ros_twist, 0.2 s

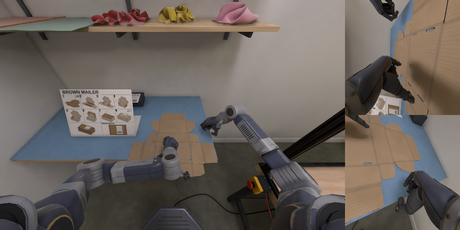R 548 -230 841, -14 -11 -98, 70 69 -18, 21, tips 16 22 106, 17 72 107, 6 43 74, -10 40 66, -22 39 60. L 436 39 853, 35 52 -78, -84 54 -2, 71, tips 15 13 123, 15 -104 124, 6 -44 74, -10 -40 66, -22 -39 60. Base. Head 0 45. Camera 115 -1 1438, 70 0 -71, 0 -100 0

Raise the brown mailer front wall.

right_twist: {linear: {x: 0.030, y: -0.029, z: 0.011}, angular: {x: 0.04, y: -0.07, z: 0.69}}
right_gripper: {position: 0.021}
right_thumb: {thumb_x: 0.000, thumb_y: 0.000, thumb_z: 0.000}
right_index: {index_x: 0.000, index_y: 0.000, index_z: 0.000}
right_middle: {middle_x: 0.000, middle_y: 0.000, middle_z: 0.000}
right_ring: {ring_x: 0.000, ring_y: 0.000, ring_z: 0.000}
right_little: {little_x: 0.000, little_y: 0.000, little_z: 0.000}
left_twist: {linear: {x: -0.030, y: -0.081, z: 0.018}, angular: {x: 0.31, y: -0.27, z: -0.35}}
left_gripper: {position: 0.071}
left_thumb: {thumb_x: 0.000, thumb_y: 0.000, thumb_z: 0.000}
left_index: {index_x: 0.000, index_y: 0.000, index_z: 0.000}
left_middle: {middle_x: 0.000, middle_y: 0.000, middle_z: 0.000}
left_ring: {ring_x: 0.000, ring_y: 0.000, ring_z: 0.000}
left_little: {little_x: 0.000, little_y: 0.000, little_z: 0.000}
cmd_vel: {linear: {x: 0.000, y: 0.000}, angular: {z: 0.00}}
head: {pan: 0.00, tilt: 0.00}
